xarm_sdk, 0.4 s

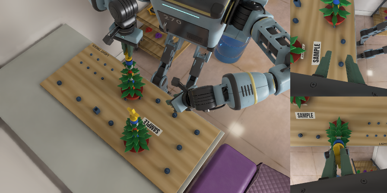R 443 -86 323, 0 0 -100, 6 -100 0, 9. L 479 141 204, -18 -54 -82, -94 34 -1, 32. Base. Camera 924 277 1007, -43 -26 -86, -51 86 -1
right.set_servo_cartesian([443.4, -85.7, 322.6, -179.9, 0.0, 3.2])
right.set_gripper_position(73)
left.set_servo_cartesian([479.4, 140.8, 204.3, -179.0, -35.0, -110.3])
left.set_gripper_position(248)
base.move(0.0, 0.0, 0.0)

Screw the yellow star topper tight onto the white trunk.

right.set_servo_cartesian([443.6, -86.0, 322.7, -179.5, 0.4, 4.6])
right.set_gripper_position(382)
left.set_servo_cartesian([479.6, 140.6, 204.3, -179.1, -35.0, -110.3])
